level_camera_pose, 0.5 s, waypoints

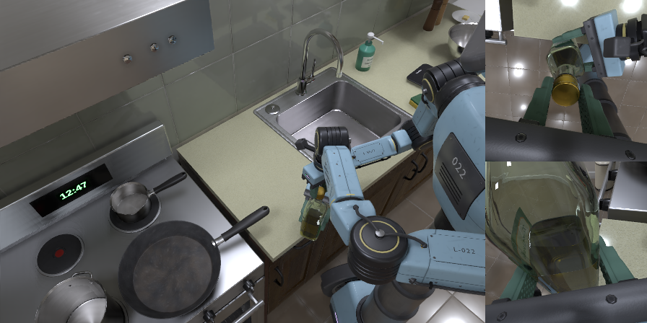R 180 1019 577, -40 48 -78, -90 -1 45, 61. L 183 844 581, -1 100 0, 86 1 51, 32. Camera 1111, -3 77 64, 100 4 0
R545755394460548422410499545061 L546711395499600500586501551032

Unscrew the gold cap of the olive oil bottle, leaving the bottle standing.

R545755395460548422411500545051 L546711395500600499503501600000
